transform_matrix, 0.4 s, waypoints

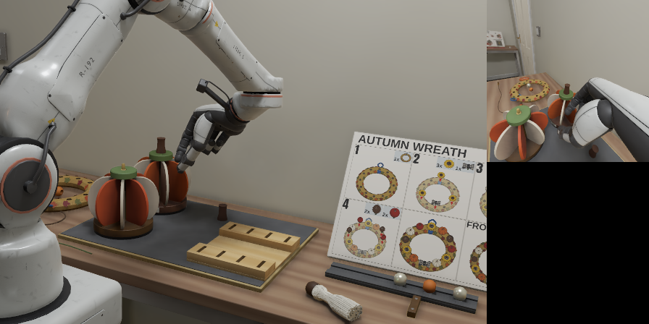R 680 110 974, -22 45 -86, 76 63 14, 17, tips 21 39 177, 22 93 178, 9 62 105, -14 57 94, -31 55 85. Base. Camera -471 -625 1365, 86 43 -27, 46 -89 5
matrix: -0.612 0.761 -0.216 0.680 0.626 0.633 0.455 0.110 0.483 0.143 -0.864 0.974; gripper: 0.017; thumb: 0.021 0.039 0.177; index: 0.022 0.093 0.178; middle: 0.009 0.062 0.105; ring: -0.014 0.057 0.094; little: -0.031 0.055 0.085
base: 0.000 0.000 0.000

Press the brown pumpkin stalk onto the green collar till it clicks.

matrix: -0.299 0.942 -0.151 0.716 0.664 0.319 0.676 0.048 0.685 0.102 -0.722 0.919; index: 0.021 0.094 0.178; little: -0.030 0.056 0.085
